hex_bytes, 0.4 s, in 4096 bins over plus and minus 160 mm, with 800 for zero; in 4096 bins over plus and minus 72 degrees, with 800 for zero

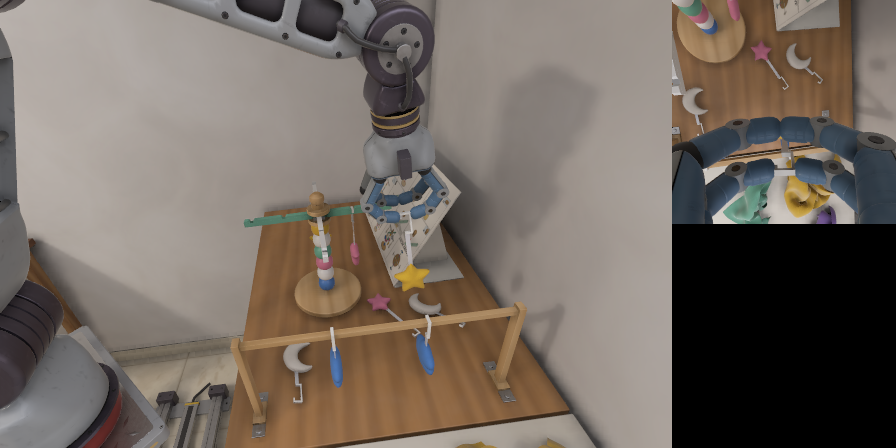R 84 274 460, 12 97 20, 99 -13 3, 0, tips 19 -9 130, 18 4 130, -18 15 130, -18 -15 130. Base. Camera 1382, -4 53 85, 100 8 0

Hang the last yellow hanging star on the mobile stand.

B82551AA28668DF7EAFFF800800800800800800800800800800800800800800800
